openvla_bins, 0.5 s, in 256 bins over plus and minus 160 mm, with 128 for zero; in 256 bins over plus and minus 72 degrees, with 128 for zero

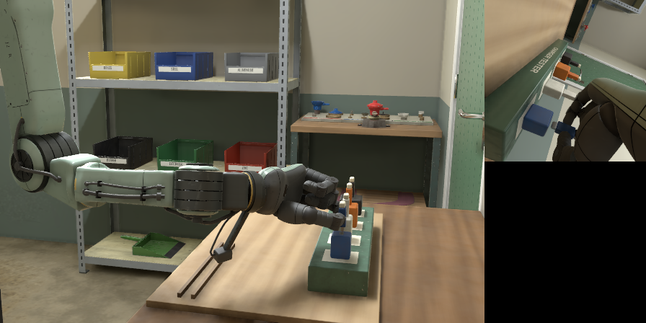R 174 89 957, 95 28 -11, 20 -28 94, 4, tips 23 39 128, 25 70 131, 8 54 76, -14 51 67. Base. Camera 1201, 1 -98 -20

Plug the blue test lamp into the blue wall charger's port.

128 135 129 126 127 131 0 128 128 128 128 128 128 128 128 128 128 128 128 128 128 128
